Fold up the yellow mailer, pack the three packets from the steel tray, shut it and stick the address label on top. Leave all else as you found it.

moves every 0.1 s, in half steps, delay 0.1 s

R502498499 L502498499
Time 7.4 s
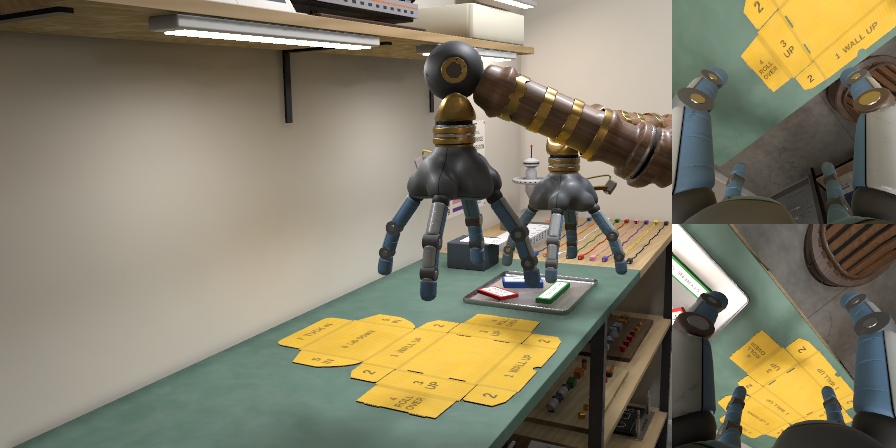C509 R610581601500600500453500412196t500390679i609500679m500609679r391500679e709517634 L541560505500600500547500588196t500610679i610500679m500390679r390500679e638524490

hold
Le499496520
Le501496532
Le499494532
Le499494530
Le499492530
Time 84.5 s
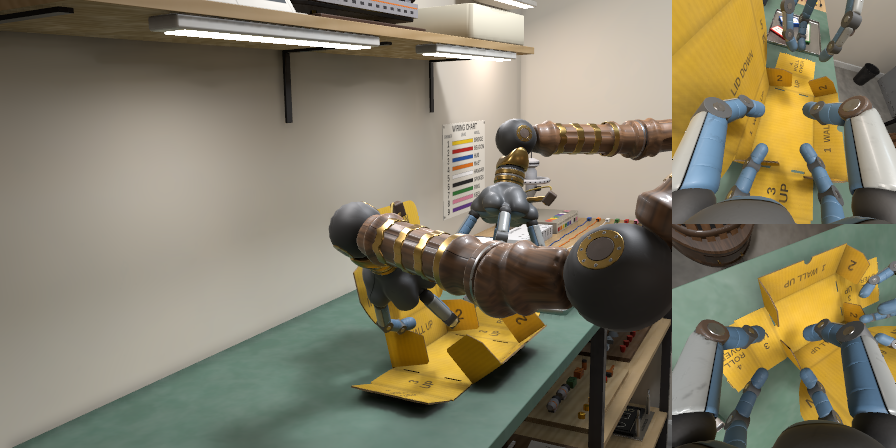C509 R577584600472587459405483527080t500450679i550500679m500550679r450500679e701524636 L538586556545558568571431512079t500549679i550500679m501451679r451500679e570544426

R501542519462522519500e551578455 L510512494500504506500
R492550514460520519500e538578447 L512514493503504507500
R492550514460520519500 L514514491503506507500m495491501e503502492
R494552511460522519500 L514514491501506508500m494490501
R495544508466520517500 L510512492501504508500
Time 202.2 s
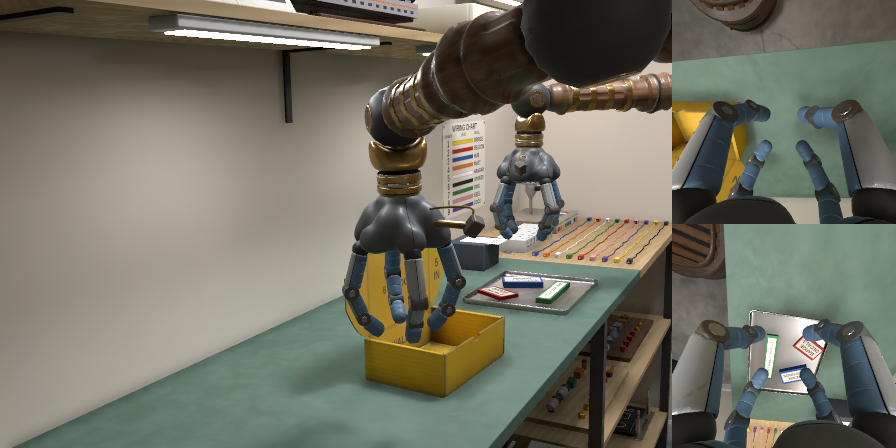C509 R606570646499600499466501594080t500451679i550500679m500550679r451500678e713495648 L522574493503600504514504401061t500540679i540500679m500460679r460500679e551483392

R551486600501518497500e529486504
R551486600502516499500e527486503
R551488600502516499500e522488502
R548488591502516499500e516486502
R530492555502512499500
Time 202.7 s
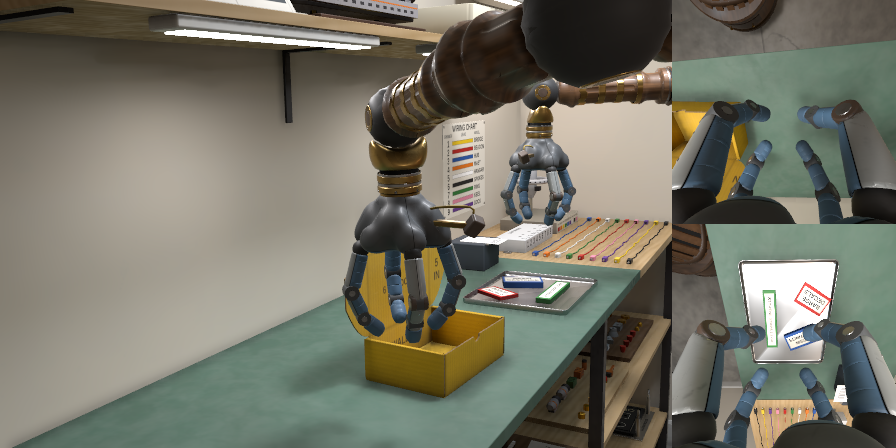C509 R620567675500600499482501598080t500451679i550500679m500550679r451500678e722491649 L522574493503600504514504401061t500540679i540500679m500460679r460500679e550484392

hold
R499498498
hold
hold
hold
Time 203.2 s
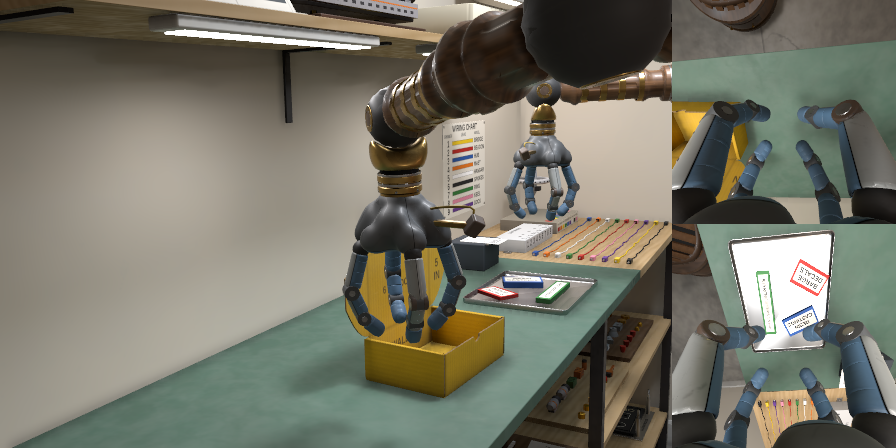C509 R622567680500600500486500599080t500451679i550500679m500550679r450500678e722491649 L522574493503600504514504401061t500540679i540500679m500460679r460500679e550484392

R502498495
R502496495
hold
hold
hold
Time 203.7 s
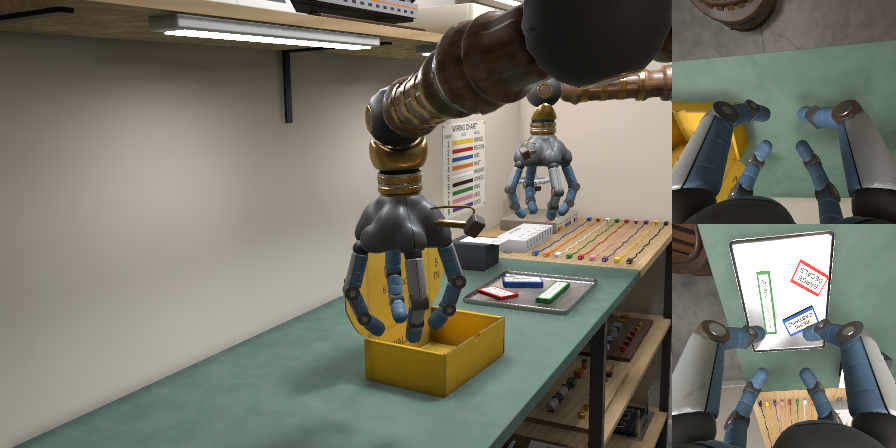C509 R622567679500600500486500599080t500451679i550500679m500550679r450500678e723491649 L522574493503600504514504401061t500540679i540500679m500460679r460500679e550484392

R490536508500482500500t500494500i505500500m500505500r495500500
R479572517500464500500t500493500i507500500m500506500r493500500
R473586519500460500500e450532493
R474584521503460501500e448526494
R476584522503460501500
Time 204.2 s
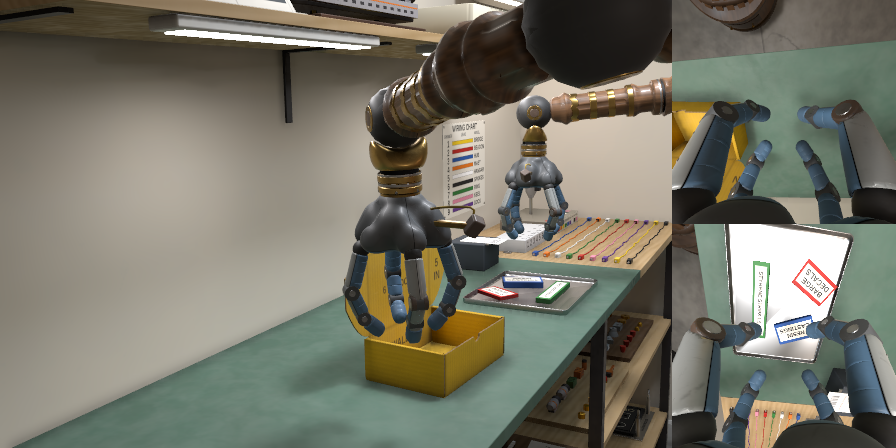C509 R616584684500600500458501591092t500444679i556500679m500556679r444500679e714497648 L522574493503600504514504401061t500540679i540500679m500460679r460500679e550484392

R479578519503462501500
R486546509503476501500
R496514501
hold
R504498499
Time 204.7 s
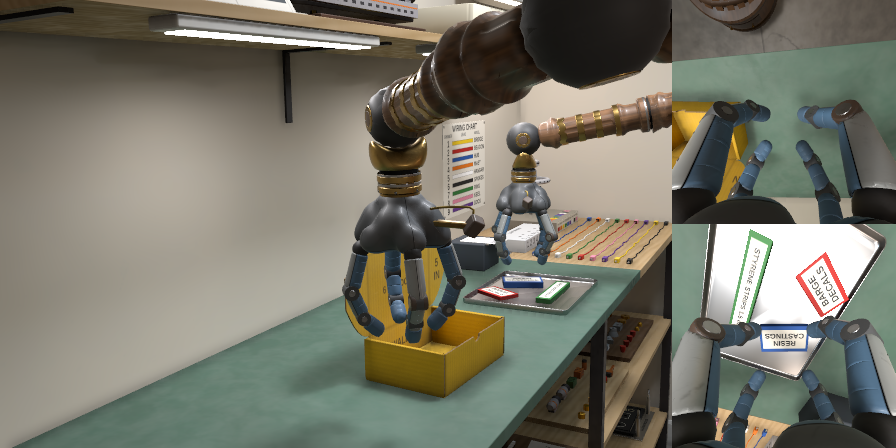C509 R613595687500600500443500582093t500444679i556500679m500556679r444500679e708502646 L522574493503600504514504401061t500540679i540500679m500460679r460500679e551484392

R504498499500500500500
R501500497
R499518498
R501550502
R503564501e475528486
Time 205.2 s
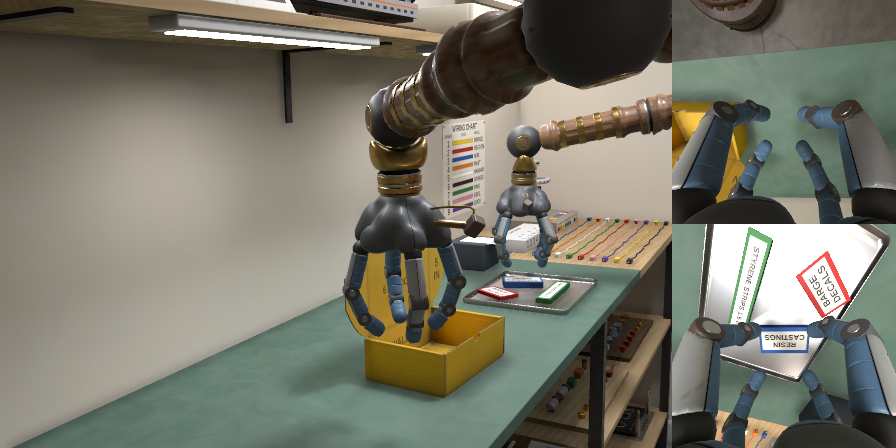C509 R613600687500600500442500582093t500444679i556500679m500556679r444500679e706505645 L522574493503600504514504401061t500540679i540500679m500460679r460500679e550484392

R504552499
R501532497
R501522497
R502510499
hold
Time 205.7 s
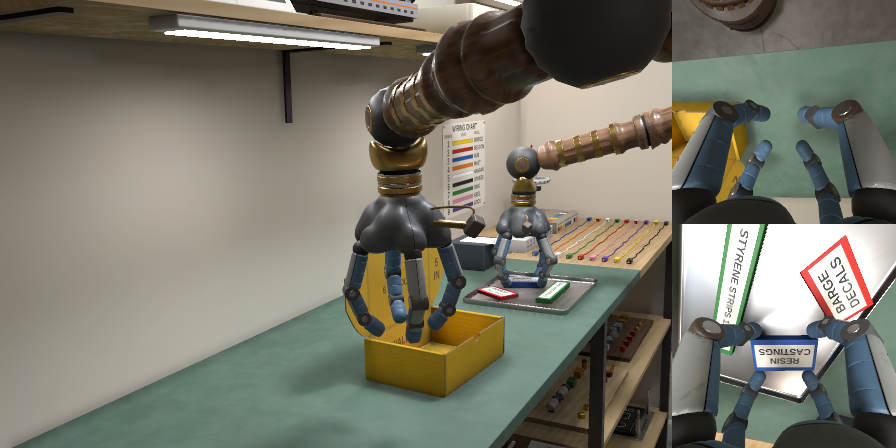C509 R613610687500600500443500582093t500444679i556500679m500556679r444500679e704509643 L522574493503600504514504401061t500540679i540500679m500460679r460500679e550483392

hold
Rt500503500i497500500m500497500r502500500
Rt500506500i495500500m500495500r504500500
Ri495500500m500495500r504500500
Rt500506500i495500500m500495500r504500500
Rt500506500i495500500m500495500r504500500
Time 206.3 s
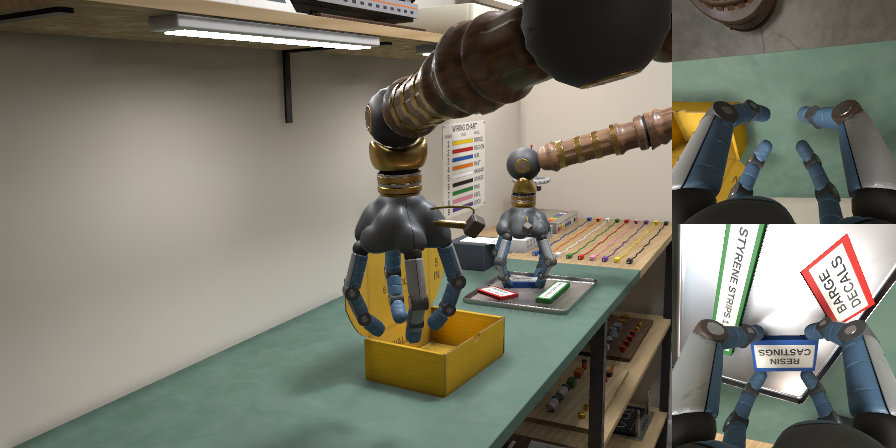C509 R613610687500600500442500582083t500449679i552500679m500551679r447500679e704509643 L522574493503600504514504401061t500540679i540500679m500460679r460500679e550483392

Rt500503499i496500499m500496499
Rt500505498i491501497m501490497r509499498
Rt500509496i486501495m501485495r515499496
Rt500510497i486501496
Ri487502496r513498496
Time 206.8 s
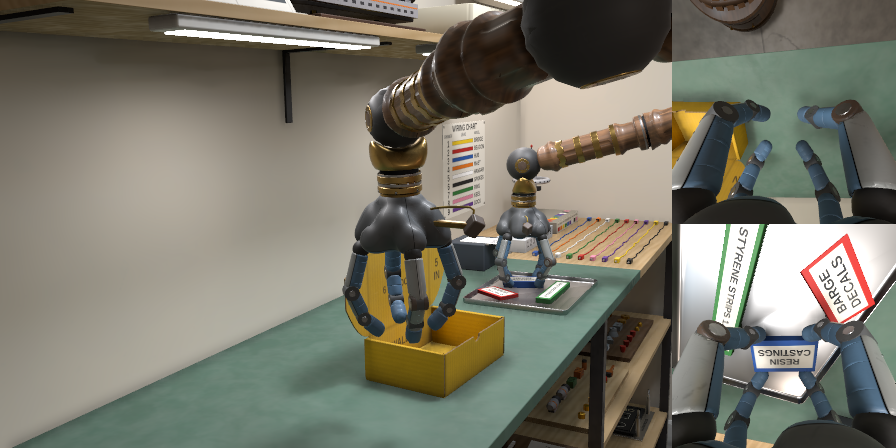C509 R613610687500600500442500582076t500453678i548498678m498548678r451502678e704509643 L522574493503600504514504401061t500540679i540500679m500460679r460500679e551483392

Rm503488496r512496496
Ri489504497
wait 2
Ri489505497m504488497r512495497
R501488497
R503474497
R504440499
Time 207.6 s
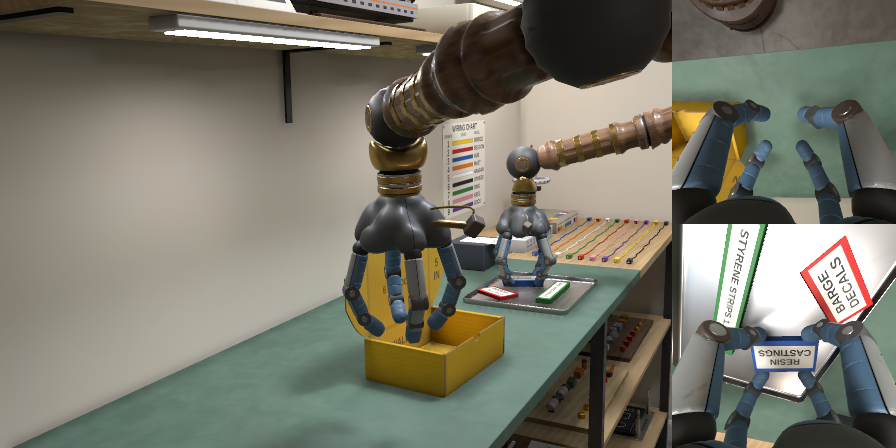C509 R613609687500600500442500582076t500453678i548498678m498548678r451502678e704509643 L522574493503600504514504401061t500540679i540500679m500460679r460500679e551483392

R502416499i489505497r512494496e508460516
R499440498e500468511
R501478497
hold
Ri489506497m505488496r512493496
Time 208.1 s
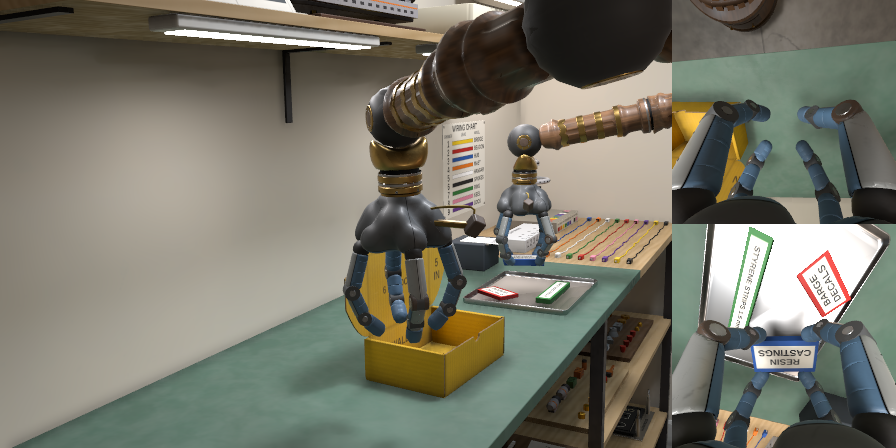C509 R613596687500600500442500582076t500453678i548499678m498548678r451502678e707502646 L522574493503600504514504401061t500540679i540500679m500460679r460500679e550484392

hold
hold
R475450452500506500500
R451410405500510500500i489507497m506489497r512492496e486470508
R442428387500512500500e472476504
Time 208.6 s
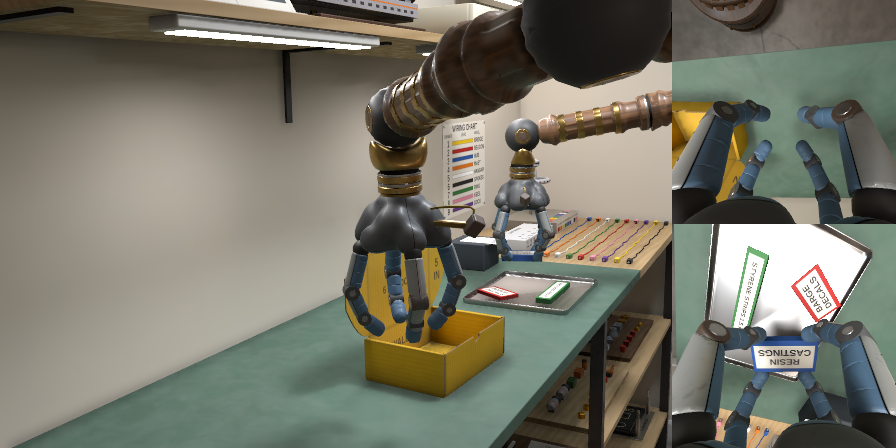C509 R608587678500600500446500584076t500452678i548499678m498547678r451501678e707499647 L522574493503600504514504401061t500540679i540500679m500460679r460500679e551483392

R441470385500512500500e458496497
R440492388500512500500e450510491
R441498390498512501500e442514488
R443500391498512501500m507488497e437514486
R443498391498512501500e433514483
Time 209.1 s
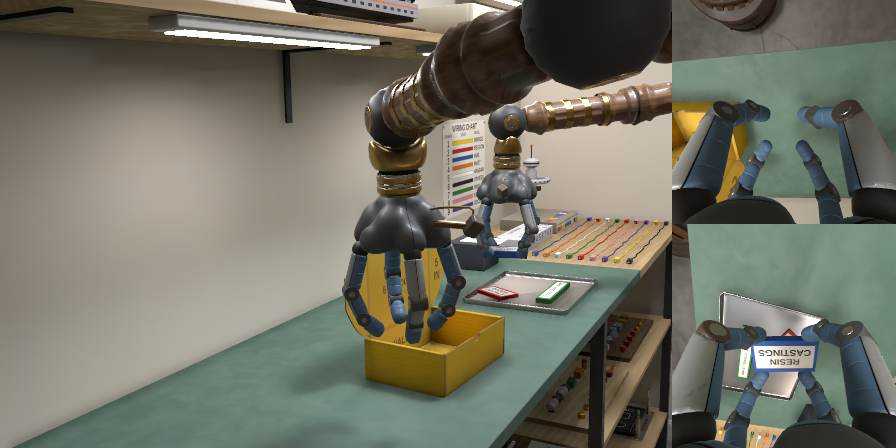C509 R591583647500600501457499590076t500452678i548499678m498548678r451501678e696500645 L522574493503600504514504401061t500540679i540500679m500460679r460500679e550483392

R445496390498512501500e432516479
R447496390500512500500e431514477
R455498382500512500500e435514476
R467500374498512501500i489508497m508488496r512491496e441520473
R493498357498512501500e456524474
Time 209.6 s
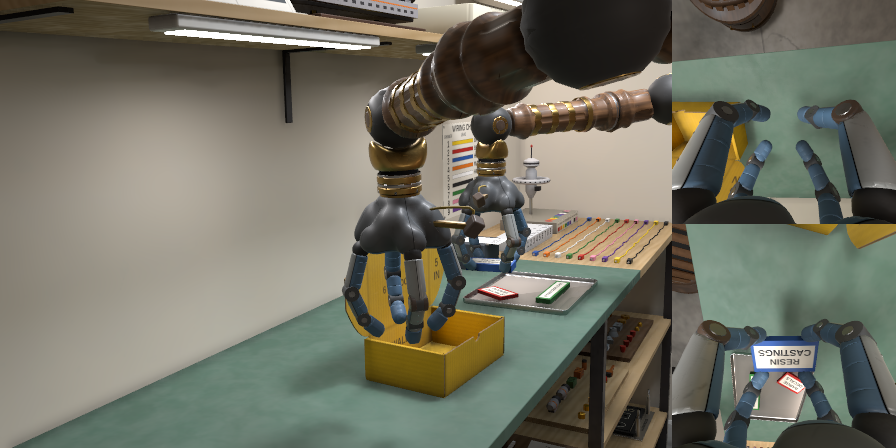C509 R578583615500600500468500595076t500452678i548499678m498548678r451501678e679504639 L522574493503600504514504401061t500540679i540500679m500460679r460500679e550484392

R512498346498512501500e460528473
R494498357499512503500e444524466
R464500379500512500500e420518453
R439498397499512498500e406510444
R424500407498510501500e401506437 L500500500
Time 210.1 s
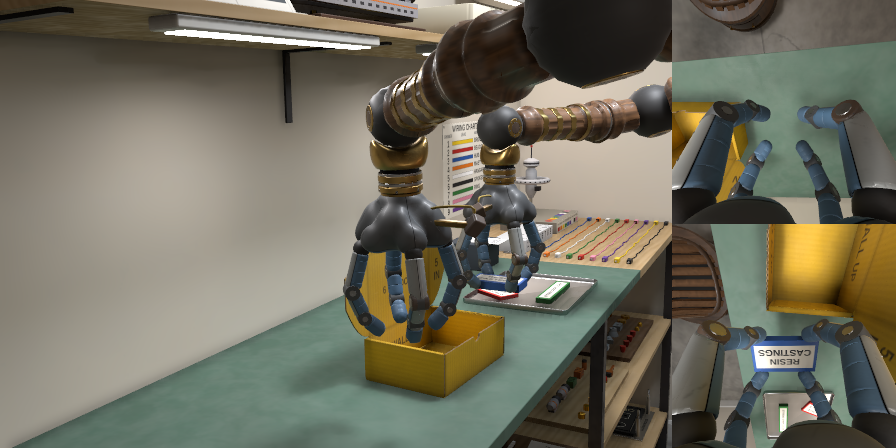C509 R571583578501600501479499598076t500452678i548499678m498547678r451501678e661509629 L522574493503600504514504401061t500540679i540500679m500460679r460500679e551483392

R414502415498510501500m509489496e403502430
R408506422499508503500e402496422
R401520426499504503500e404496412
R404532434e413500407
R442522460
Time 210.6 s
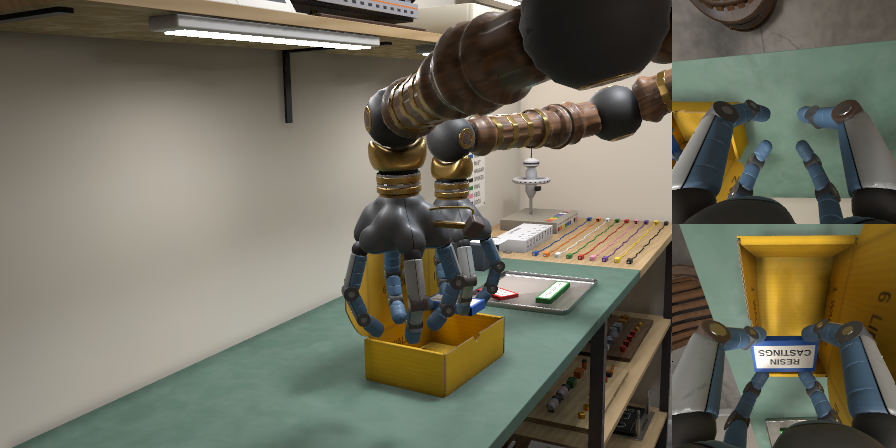C509 R544588557502600500485500599076t500452678i548499678m499548678r451501678e635508606 L521574492503600504514504401061t500540679i540500679m500460679r460500679e550483392

R483506489
R503498507500500504500
hold
hold
hold
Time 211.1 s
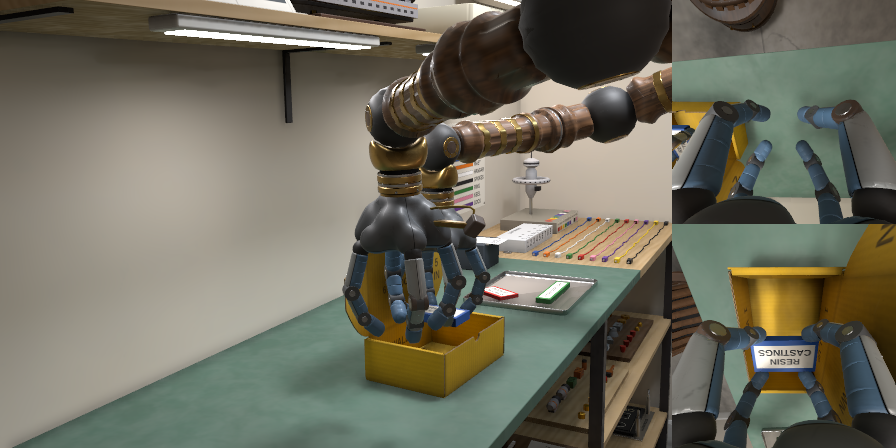C509 R542589555500600500486500599076t500452678i548499678m499548678r451501678e634509604 L522574493503600504514504401061t500540679i540500679m500460679r460500679e550483392

hold
R501498502
R503498503
hold
hold
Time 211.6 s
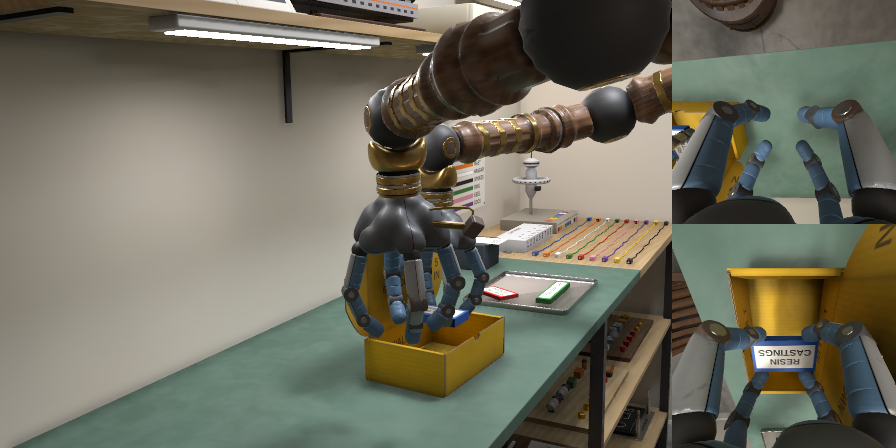C509 R541589555500600500485500599076t500452678i548499678m499548678r451501678e634509605 L521574492503600504514504401061t500540679i540500679m500460679r460500679e550483392

hold
R503524501
R504552499
R504562499
R504560500e494522479
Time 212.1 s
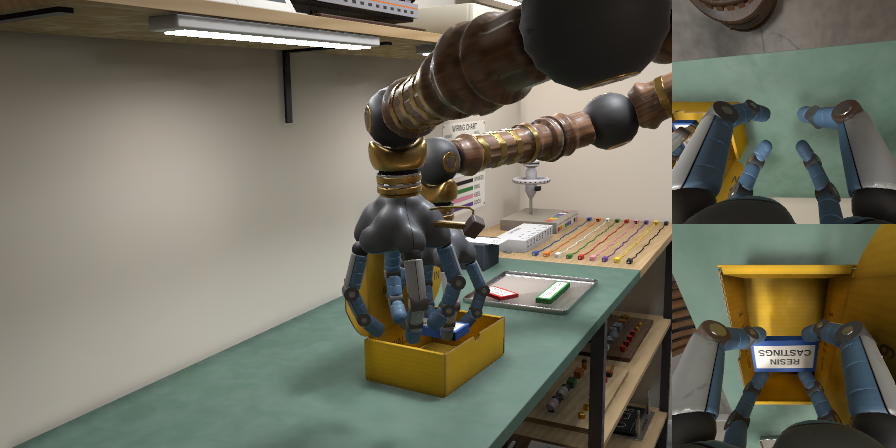C509 R542597555500600500485500599076t500452678i548499678m499548678r451501678e634512603 L521574492503600504514504401061t500540679i540500679m500460679r460500679e550483392

R504556500
R504546499501500502500
R504534500
R503518501
R503506501
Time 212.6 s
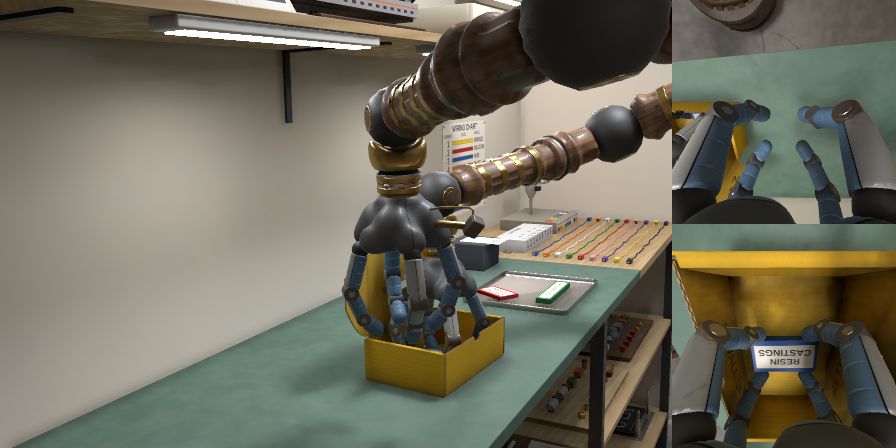C509 R542610555500600500486500599076t500452678i548499678m499548678r451501678e635518599 L521574492503600504514504401061t500540679i540500679m500460679r460500679e550483392

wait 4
R504498500
hold
hold
hold
Rt500505499i494504499m504494499r506496499
Rt500501500i499500500m500499500r501500500
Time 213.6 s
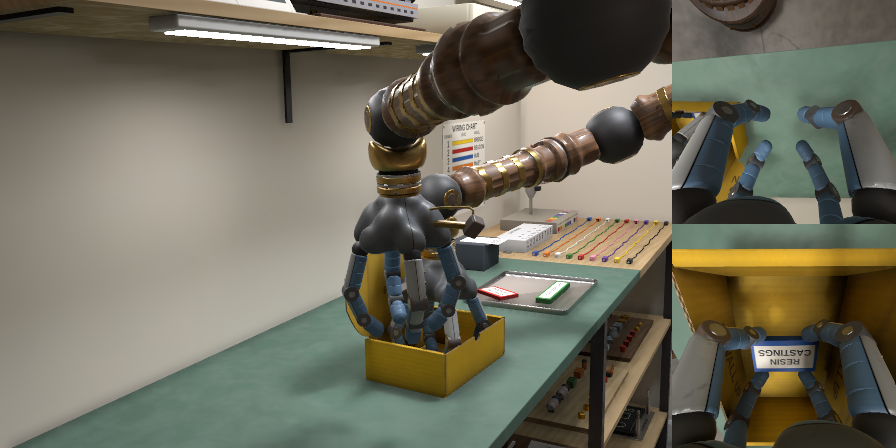C509 R542611555500600500485500599076t500452679i548499678m499548678r451501678e635518599 L521574492503600504514504401061t500540679i540500679m500460679r460500679e550483392

Rt500499500i501500500m500501500r499500500
Rt500498500i502501500m501501500r499499500
Rt500498500i502501500m501502500r498499500
Rt500497500i503501500m501503500r497499500
Rt500490500i509502500m502510500r490498500
Rt500488500i510502500m502510500r490498500
Rt500490499i507501500m501507500r494499500
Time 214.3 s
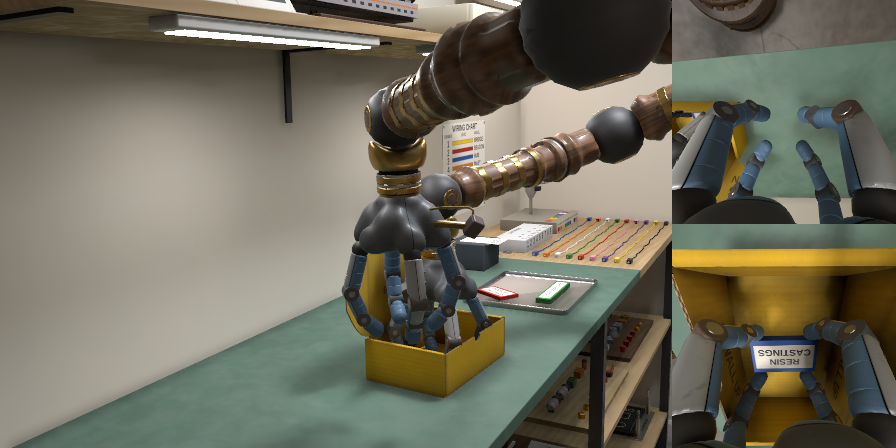C509 R542611555500600500486500599092t500444679i555499679m499555678r443501678e635518599 L521574492503600504514504401061t500540679i540500679m500460679r460500679e550483392

Rt500497499
Rt500502500
Rt500500501i499500500m500499500r501499500
Rt500504500i492500499m500493499r507499499
Rt500508499i487500498m500487498r513500498
R504484500t500509498i488500498r513500498
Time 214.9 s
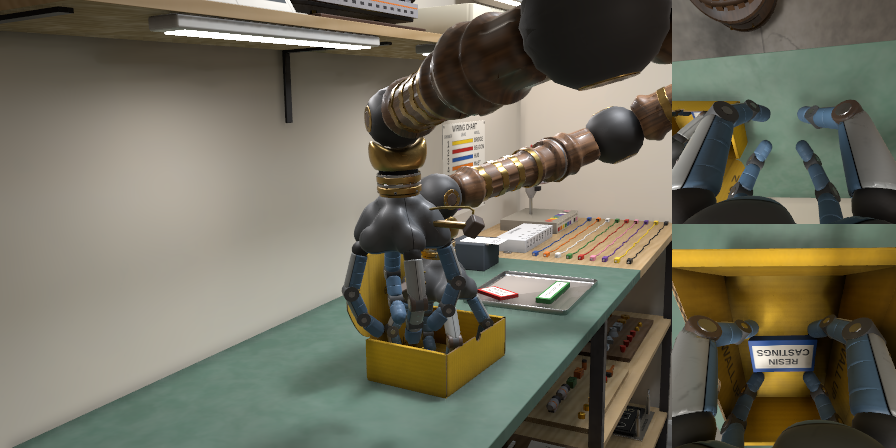C509 R542611555500600500485500599092t500442678i553500678m500554678r445500677e635518599 L521574492503600504514504401061t500540679i540500679m500460679r460500679e550483392

R504462500t500498500i507500501m500506501r495500501
R503444501i511501502m501511502r490500502e491472510
R504436500i511501502m502511502e487466511
R504432499t500498501i504500501m501504501
R504432499i500500499r499500500
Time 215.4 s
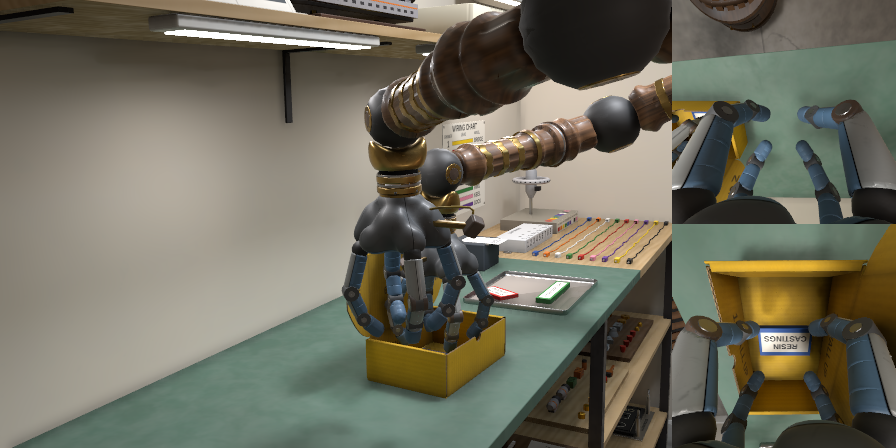C509 R542596555500600500485500599101t500440678i561500680m500561679r440500679e635512603 L522574492503600504514504401061t500540679i540500679m500460679r460500679e550483392

R504448500i499500499
R504476500
hold
hold
R503498501
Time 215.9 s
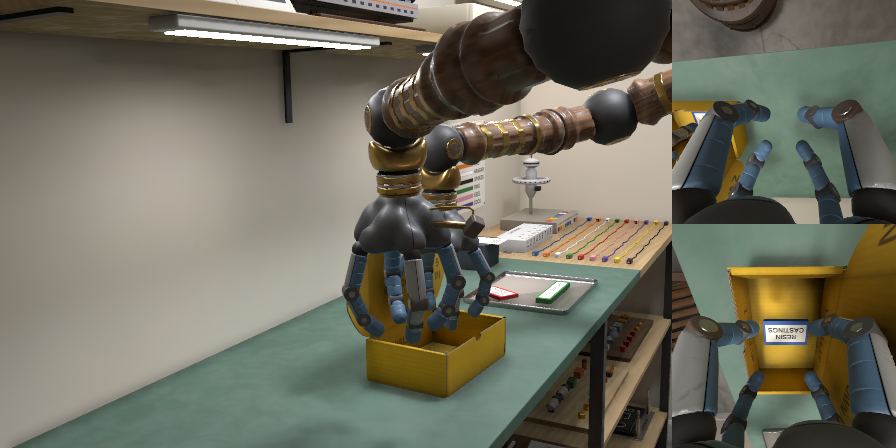C509 R542590555500600500485500599101t500440679i560500679m500561679r440500679e634510605 L521574492503600504514504401061t500540679i540500679m500460679r460500679e550483392

R528484517t500506500i495500500m500494499r505500500
R571462546t500512500i489500500m500488500r511500500e550492562
R599460569500498500500t500512500i488500500m500487500r512500500e577492584
R605478580500496500500t500513500i488500500m500488500r512500500e588502580
R600494582499492498500t500513500i488500500m500487500r512500500e590506568
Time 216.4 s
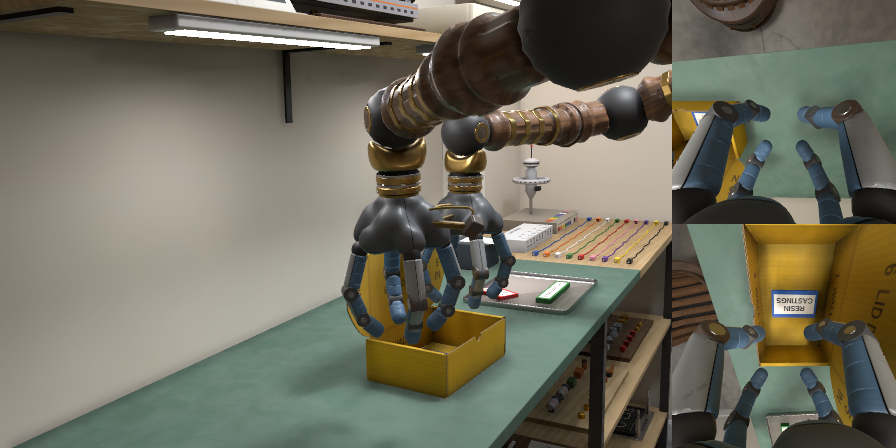C509 R560583568499600501484499599074t500454679i548500679m500548679r452500679e651509622 L522574493503600504514504401061t500540679i540500679m500460679r460500679e550483392

R590500585499490496500t500511500i488500500m500487500r512500500e589504560
R576500593499490496500t500506500i490500500m500494500r505500500e586498553
R565502602499490498500t500503500i495500500m500495500r505500500e582494546
R542500621499488498500t500503499i498500499m500496499r503500499e566484539
R511500648501488497500t500506498i494500498m500491497r508500498e541474529
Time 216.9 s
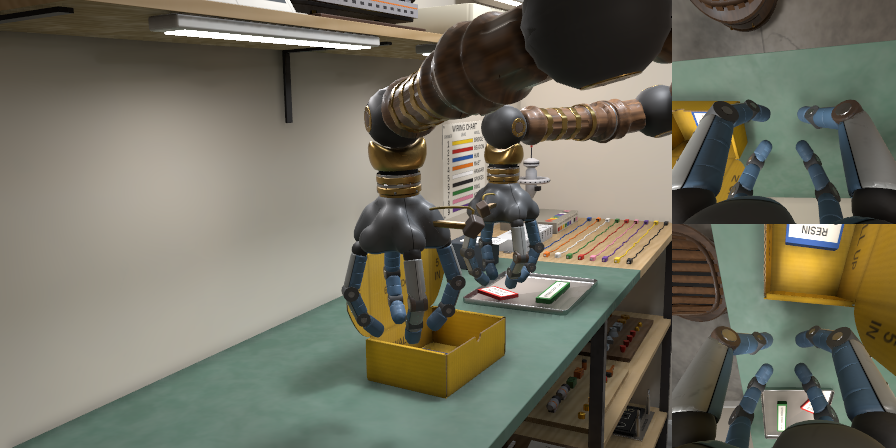C509 R579583595499600500474500596051t500465679i536500679m500535679r463500679e675508636 L522574492503600505514504401061t500540679i540500679m500460679r460500679e551484391

R491498662501490497500t500499500i499500500m500499500r502500500e522470519
R488498659500490500500t500498501e514474514
R508498645500490500500t500497501e520482514
R535498626503490501500e534486517
R550498614503490501500e548486518
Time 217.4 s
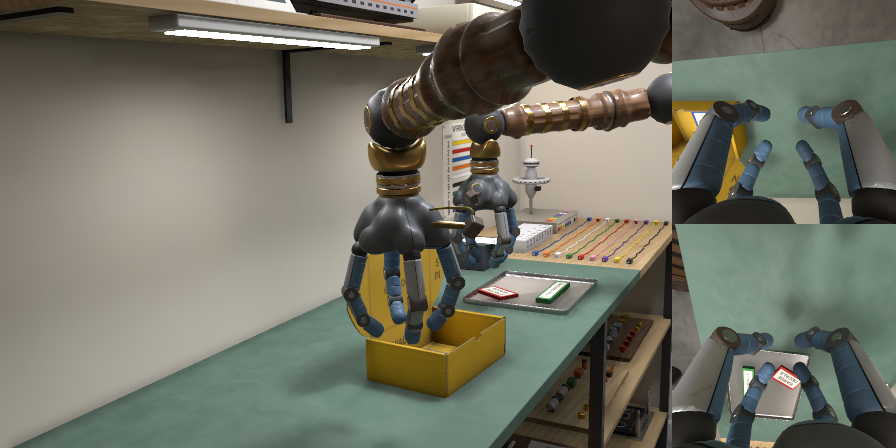C509 R580583637501600500464501593049t500465679i534500678m500534679r466500679e684501642 L521575493503600504514504401061t500540679i540500679m500460679r460500679e551483391

R555498610503490501500e542488516
R548512597501490502500e531496509
R537536574500492500500
R528552558502494499500
R526556552502496499500
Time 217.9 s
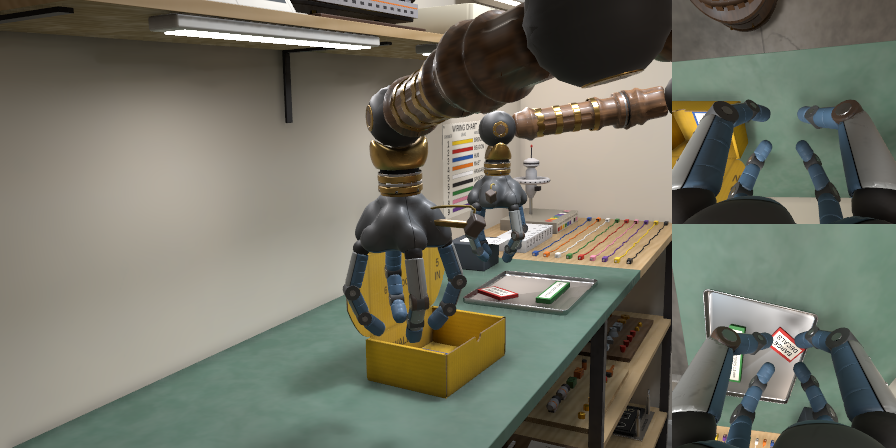C509 R592590661500600500456500590050t500465679i534500678m500534679r466500679e694502644 L522574493503600504514504401061t500540679i540500679m500460679r460500679e551483392

R521542539502498499500
R511518517503498501500
hold
R503498497
hold
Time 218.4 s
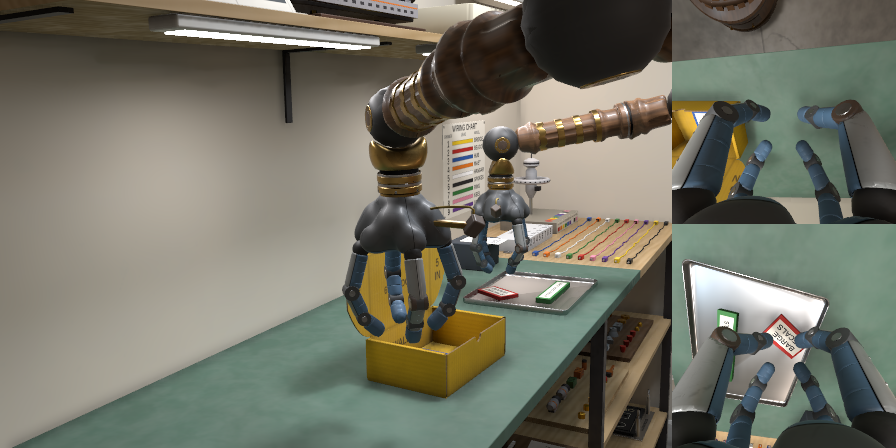C509 R594596666500600500455500589050t500465679i534500678m500534679r466500679e695505643 L522574493503600504514504401061t500540679i540500679m500460679r460500679e551483391

hold
hold
R499498496
hold
hold
hold
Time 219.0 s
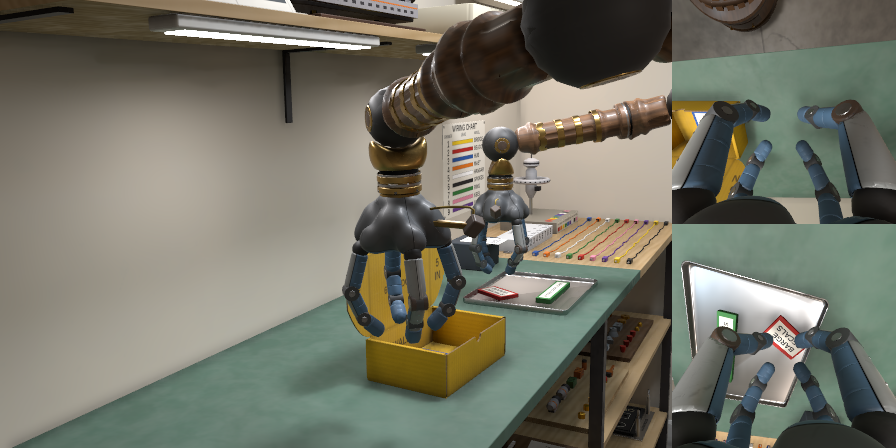C509 R594596666500600501455500589050t500465679i534500678m500534679r466500679e695505643 L522574493503600504514504401061t500540679i540500679m500460679r460500679e551483392

R497512510492500497500
R492526518484500491500
R489532521481500490500
R490530519484500491500
R495526510492500495500
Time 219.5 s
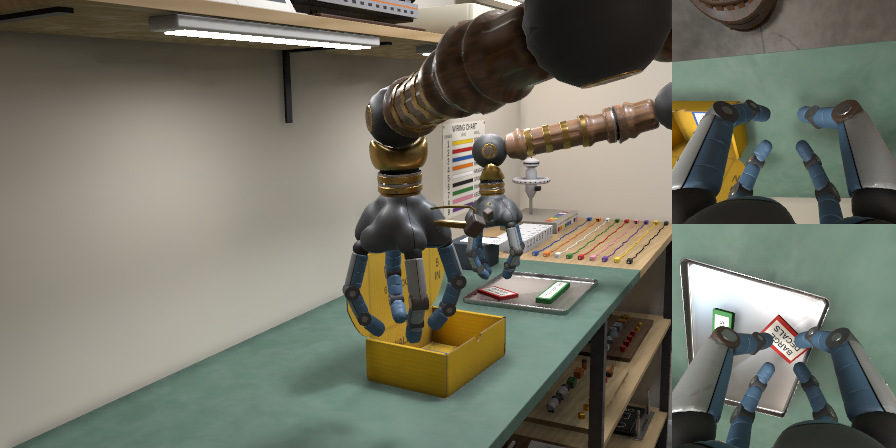C509 R592602670506599488455513588050t500465679i534500678m500534679r466500679e681507639 L522574493503600504514504401061t500540679i540500679m500460679r460500679e551483392

R501522502
R504516499e484504491
R506512498e487502494
R504506499
hold
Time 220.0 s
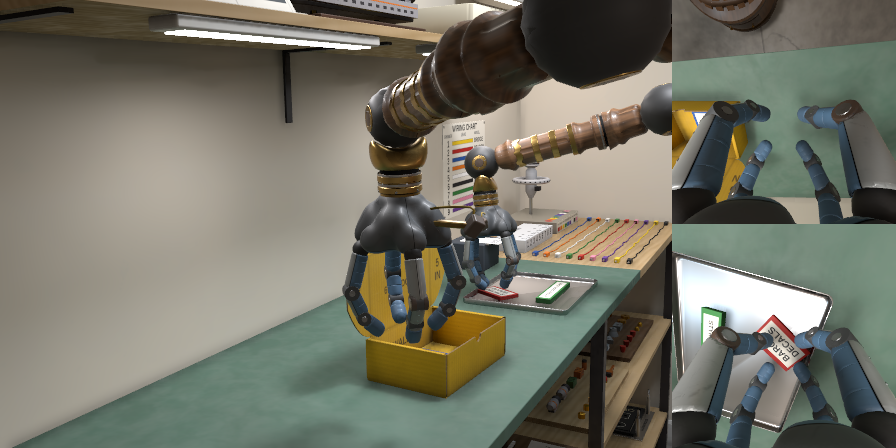C509 R592607670507599486455515588049t500465679i534500678m500534679r466500679e678508637 L522574493503600504514504401061t500540679i540500679m500460679r460500679e551483391

R504502494
R506502489m499502500
R510502486
R511502483m499503501
R511502483
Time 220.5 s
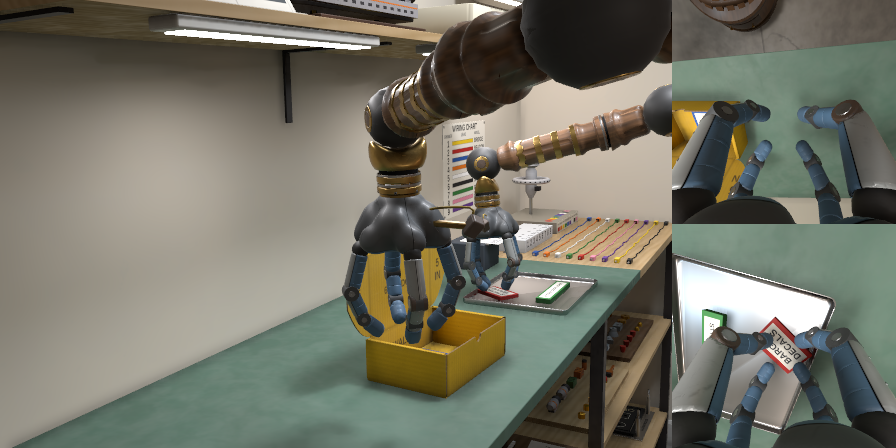C509 R592608669507599487455515588049t500465679i534500678m500534678r466500679e681509638 L522574493503600504514504401061t500540679i540500679m500460679r460500679e551484391

R509502484
R510502486
R508502486
R507502491
R504500494m501502502
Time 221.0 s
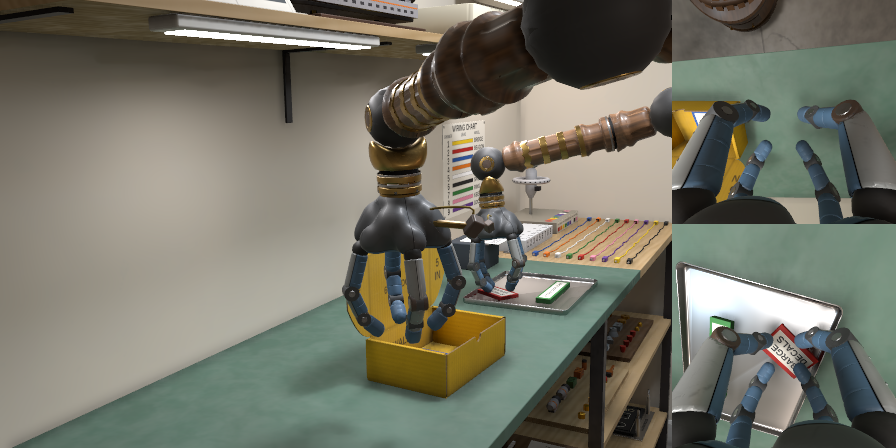C509 R594607665507599487455515588050t500465679i534500678m499535678r466500679e684510639 L522574493503600504514504401061t500540679i540500679m500460679r460500679e551484392

R504484499
R503470501
R501474502m500499500
Rm500498499
hold
